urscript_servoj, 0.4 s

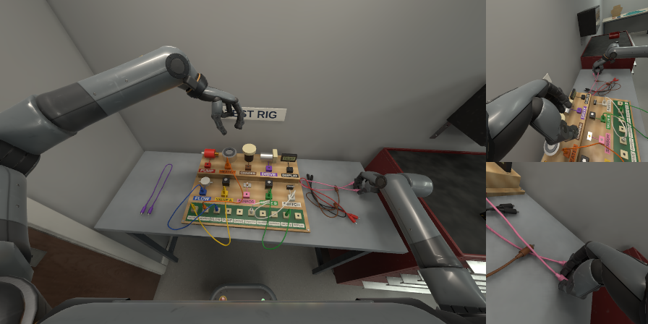R joints -4 43 7 91 45 -55 -4, 518 -521 17, 0 0 -100, 100 -3 0, 7, tips 17 34 124, 25 58 125, 6 57 125, -13 41 58. L joints 73 62 -54 106 108 -62 9, 550 38 332, -28 -20 -94, -58 81 0, 37, tips 17 -20 123, 26 -73 124, 6 -73 125, -13 -40 66. Torso joints 752. Base. Head 0 49. Camera 128 0 645, 66 0 -75, 0 -100 0
servoj([-0.0679, 0.7455, 0.1199, 1.5956, 0.7939, -0.9597, -0.0721]) # right
rq_move(237) # right
set_thumb([0.017, 0.034, 0.124]) # right
set_index([0.025, 0.058, 0.125]) # right
set_middle([0.006, 0.057, 0.125]) # right
set_ring([-0.013, 0.041, 0.058]) # right
servoj([1.2700, 1.0896, -0.9486, 1.8565, 1.8907, -1.0839, 0.1605]) # left
rq_move(158) # left
set_thumb([0.017, -0.020, 0.123]) # left
set_index([0.026, -0.073, 0.124]) # left
set_middle([0.006, -0.073, 0.125]) # left
set_ring([-0.013, -0.040, 0.066]) # left
set_torso([0.752])
set_base([0.000, 0.000, 0.0000])
set_head([-0.0001, 0.8485])

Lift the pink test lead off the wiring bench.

servoj([-0.1039, 0.7769, 0.1416, 1.7070, 0.8086, -0.9719, -0.1077]) # right
rq_move(255) # right
set_thumb([0.018, 0.049, 0.119]) # right
set_index([0.024, 0.051, 0.123]) # right
set_middle([0.006, 0.049, 0.121]) # right
set_ring([-0.013, 0.042, 0.057]) # right
set_index([0.025, -0.073, 0.124]) # left
set_base([0.000, 0.000, 0.0001])
